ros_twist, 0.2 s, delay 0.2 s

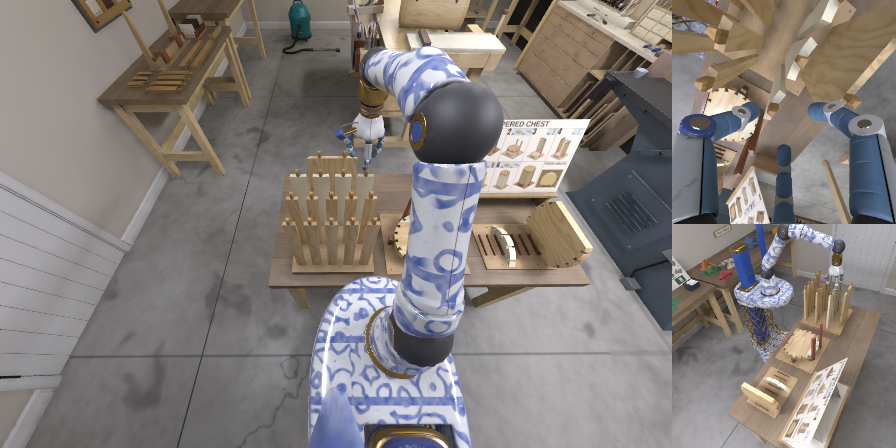R 558 63 375, 0 1 -100, 100 1 0, 58, tips 0 -37 147, 32 19 147, -32 18 146. Base. Head 0 58. Camera 9 150 861, 53 0 -85, 0 -100 0

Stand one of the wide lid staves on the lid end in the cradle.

twist: {linear: {x: 0.001, y: -0.029, z: -0.059}, angular: {x: 0.00, y: 0.00, z: 0.00}}
gripper: {position: 0.050}
thumb: {thumb_x: 0.000, thumb_y: 0.030, thumb_z: 0.000}
index: {index_x: -0.019, index_y: -0.012, index_z: 0.000}
middle: {middle_x: 0.019, middle_y: -0.009, middle_z: 0.000}
cmd_vel: {linear: {x: 0.000, y: 0.000}, angular: {z: 0.00}}
head: {pan: 0.00, tilt: 0.00}
